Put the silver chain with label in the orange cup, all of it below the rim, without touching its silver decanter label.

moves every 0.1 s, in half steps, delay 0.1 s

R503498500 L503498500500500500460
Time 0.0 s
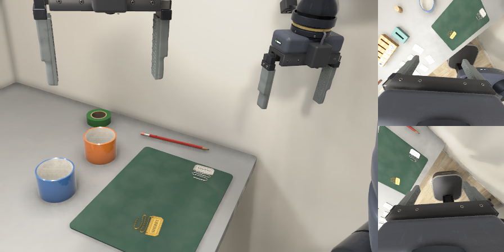C531 R549569395500600500595500532110e613481361 L475543349500600500595500532110e519473284

L507502504500502500460
L514510512500504500460
L525522526500508500500
L536536541500512500500
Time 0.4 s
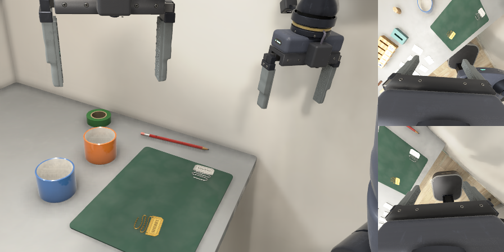C531 R549569395500600500595500532110e613481361 L477544351500600500595500530107e519473285

L547546553500516500460
L553556564502518501467
L555560565502520501500
L555564565500520500500
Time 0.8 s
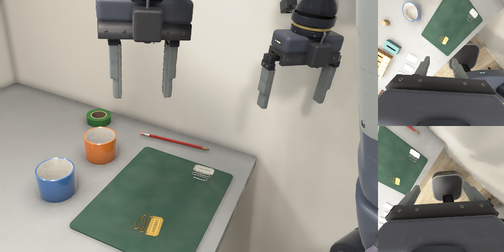C531 R549569395500600500595500532110e613481361 L486555363500600500598500519052e516474292

L553566564500520500500
L555568562503520500500
L553570561503520500500
L550572558500520500500
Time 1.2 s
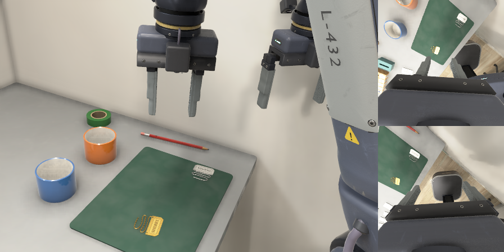C531 R549569395500600500595500532110e613481361 L496569376500600500600500505052e512477305

L547576556500520500500
L546582554502520501500
L541584548502520501500
L538586542501520498500
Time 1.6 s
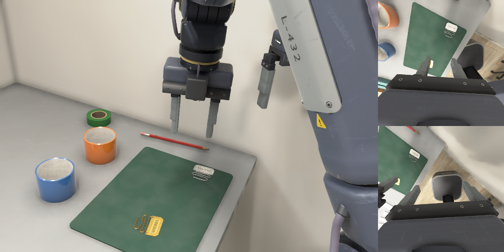C531 R549569395500600500595500532110e613481361 L506586388500600499600500490052e509482321

L531588537501520498500
L524586528502518501500
L515574516502516501500
L511560509503512500500
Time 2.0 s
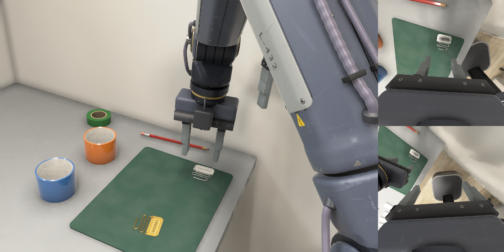C531 R549569395500600500595500532110e613481361 L511604395500600499597500477052e508491337

L505546504501508498500
L503530500500506500500
L500514500
L501504498
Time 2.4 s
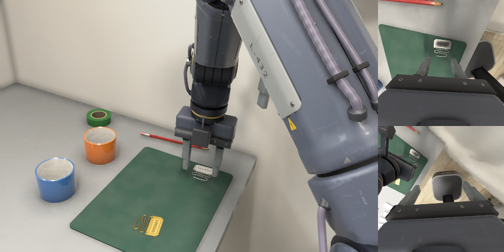C531 R549569395500600500595500532110e613481361 L512613396500600500596500471052e507497343

hold
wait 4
L504496498
hold
hold
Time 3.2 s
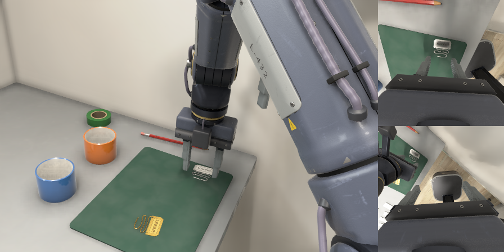C531 R549569395500600500595500532110e613481361 L512613396500600500596500471052e507497343

hold
L501500498
L501504498
L500508500
L502510501
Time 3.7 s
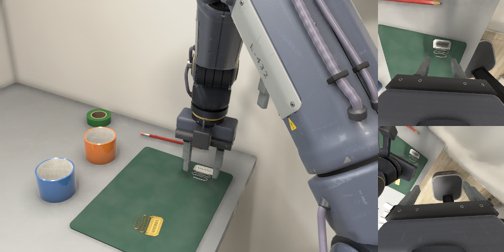C531 R549569395500600500595500532110e613481361 L512614396500600500596500471052e507497343

L502510501
L502510501
L502510501
L503510500
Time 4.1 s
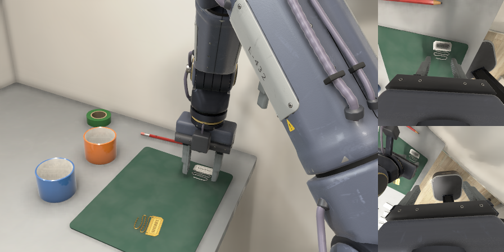C531 R549569395500600500595500532110e613481361 L512616397500600500596500471052e507498345

L503510500
L501510498
L501510498
L501512498
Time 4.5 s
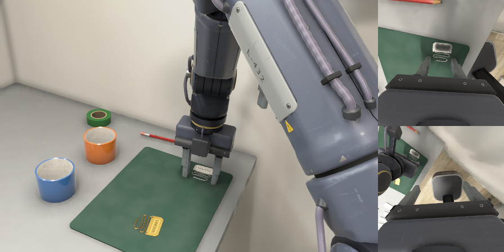C531 R549569395500600500595500532110e613481361 L512619397500600500596500471052e507500346

L501498498
hold
hold
hold
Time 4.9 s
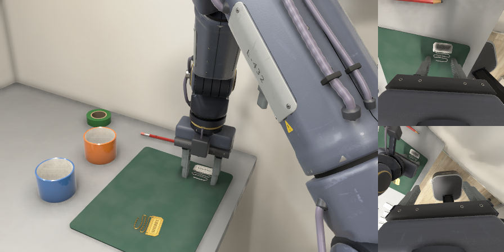C531 R549569395500600500595500532110e613481361 L512619397500600500596500471052e507500347

hold
hold
L501498498500500500460
L503498500502500501460
L503498500502500501460
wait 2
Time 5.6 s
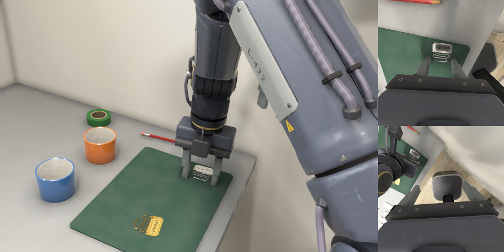C531 R549569395500600500595500532110e613481361 L512619397500600500596500471047e507500347

L501498498500500500461
hold
hold
hold
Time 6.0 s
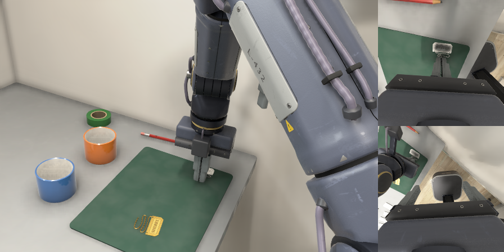C531 R549569395500600500595500532110e613481361 L512619397500600500596500471002e507500347

L501492498
L501480498
L501460498
L501442498
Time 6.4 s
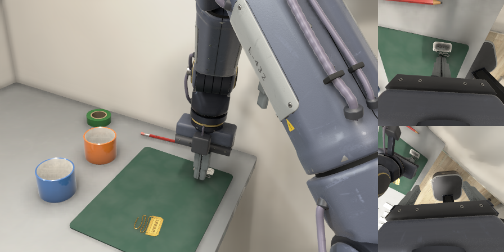C531 R549569395500600500595500532110e613481361 L512616397500600500596500471002e507499346

L503424500
L503412500
L501406498
L501404498
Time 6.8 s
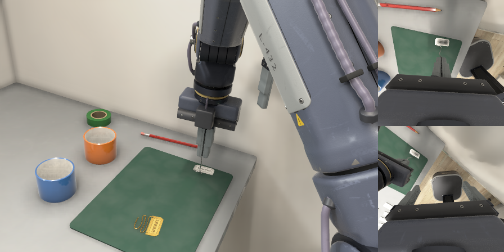C531 R549569395500600500595500532110e613481361 L512600397500600501596500471002e508492338

L498408499
L494406500
L482410503
L468416507
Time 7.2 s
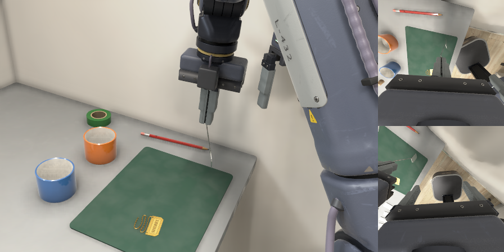C531 R549569395500600500595500532110e613481361 L511581397500600501596500471002e510485329

L448430511
L432444516
L419464518
L415482520
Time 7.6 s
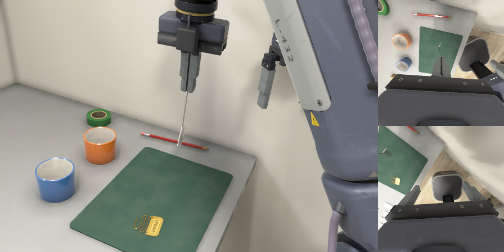C531 R549569395500600500595500532110e613481361 L499567400500600500596500471002e509484325

L412492520
L412496520
L412498520
L415498520
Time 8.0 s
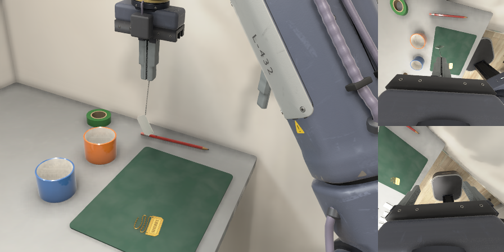C531 R549569395500600500595500532110e613481361 L481566404500600500596500471002e504489330

L416498518
L426498516
L440498515
L453498510
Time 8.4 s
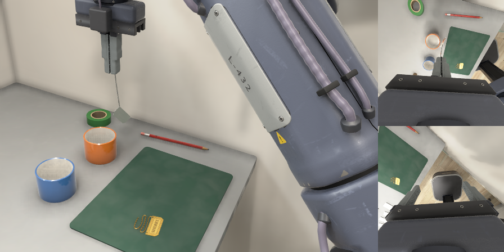C531 R549569395500600500595500532110e613481361 L464566408500600500596500471002e499498336

L468498507
L479498503
L490498502
hold
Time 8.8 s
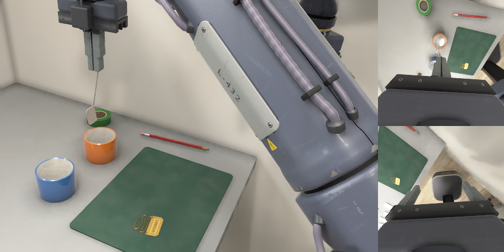C531 R549569395500600500595500532110e613481361 L457566409500600500596500471002e496504340

hold
hold
hold
hold
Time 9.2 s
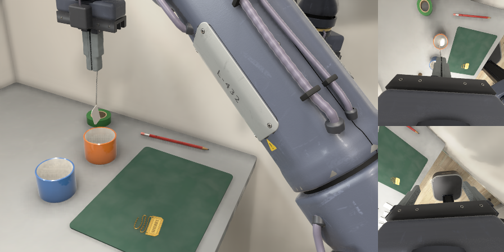C531 R549569395500600500595500532110e613481361 L457566409500600500596500471002e496504341

L504498498
hold
hold
L503496500
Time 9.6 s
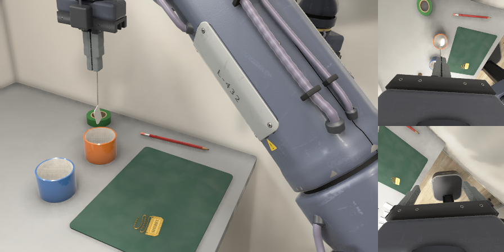C531 R549569395500600500595500532110e613481361 L457566409500600500596500471002e496504341

hold
L504498498
L501506498
L497514500
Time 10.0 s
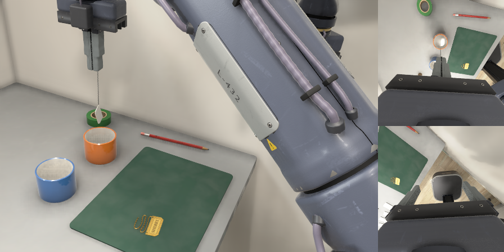C531 R549569395500600500595500532110e613481361 L457566409500600500596500471001e496504341

L497530500
L500546500
L501556498
L501558498
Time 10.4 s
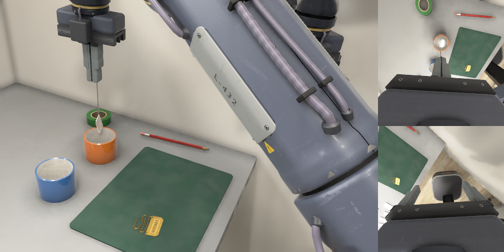C531 R549569395500600500595500532110e613481361 L456574410500600500596500471001e495506341

L503558500
L503556500
L503556500
L503556500
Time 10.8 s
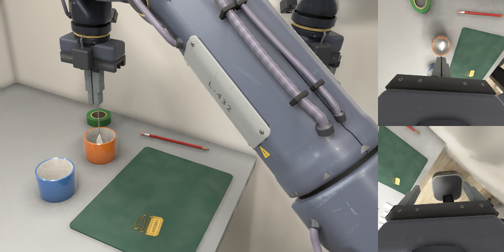C531 R549569395500600500595500532110e613481361 L456586410500600500596500471002e493509342

L503556503
L505554504
L505554504
L503548503
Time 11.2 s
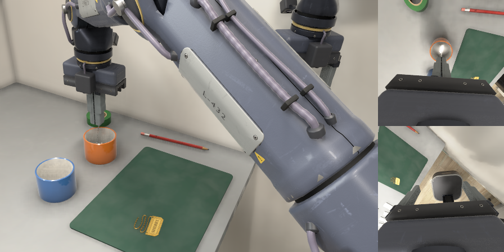C531 R549569395500600500595500532110e613481361 L457598411500600500596500471001e492513344

L502536501
L503522500
hold
hold
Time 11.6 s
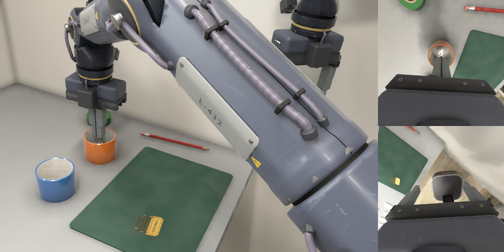C531 R549569395500600500595500532110e613481361 L457605411500600500596500471002e491517346

L501498498
hold
hold
hold
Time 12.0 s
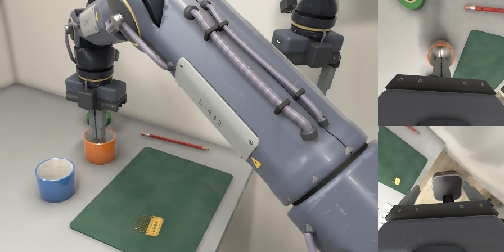C531 R549569395500600500595500532110e613481361 L456606411500600500596500471001e491517346

hold
hold
hold
L503496500500500500529
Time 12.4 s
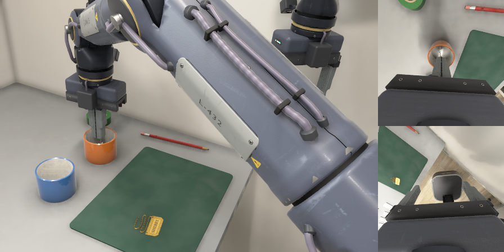C531 R549569395500600500595500532110e613481361 L456606411500600500596500471001e491517346

hold
L504498498
hold
hold
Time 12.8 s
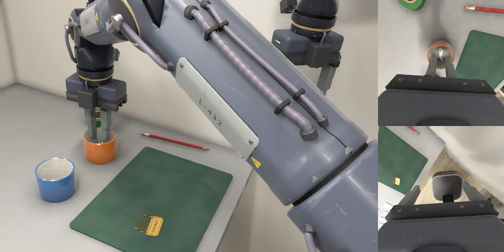C531 R549569395500600500595500532110e613481361 L457606411500600500596500471029e491517346

hold
hold
L501492498
L501484498
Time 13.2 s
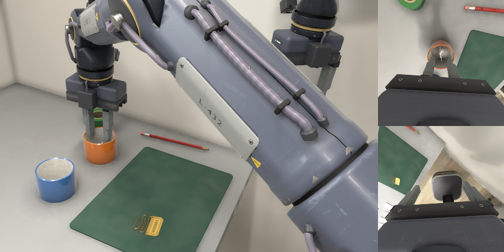C531 R549569395500600500595500532110e613481361 L457605411500600500596500471030e491517346

L501468498
L503454500
L503434500
L504420498
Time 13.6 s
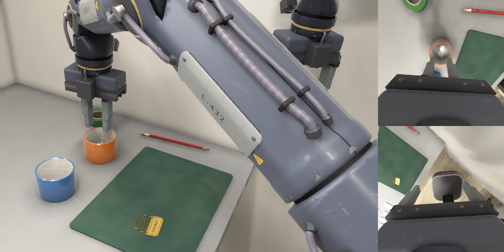C531 R549569395500600500595500532110e613481361 L456598411500600500596500471030e491515345

L504422498
L501432498
L501450498
L501466498
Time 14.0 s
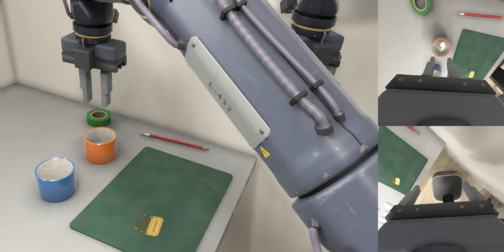C531 R549569395500600500595500532110e613481361 L456584411500600500596500471030e494509343

L504480498
hold
hold
hold
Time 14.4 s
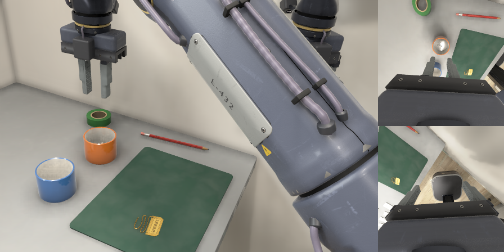C531 R549569395500600500595500532110e613481361 L457580411500600500596500471030e494508343

hold
hold
hold
hold
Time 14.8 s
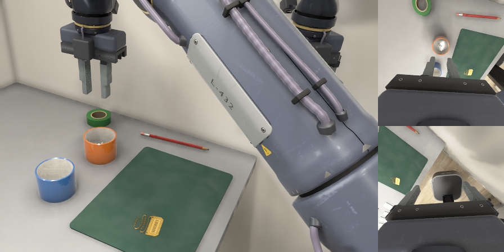C531 R549569395500600500595500532110e613481361 L457580411500600500596500471030e494508343

hold
hold
hold
hold
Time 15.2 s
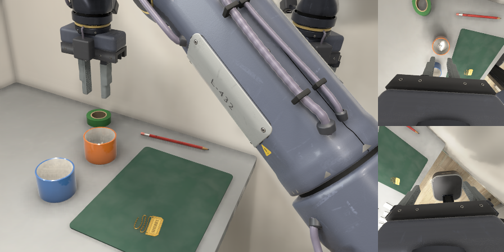C531 R549569395500600500595500532110e613481361 L457580411500600500596500471030e494508343

done
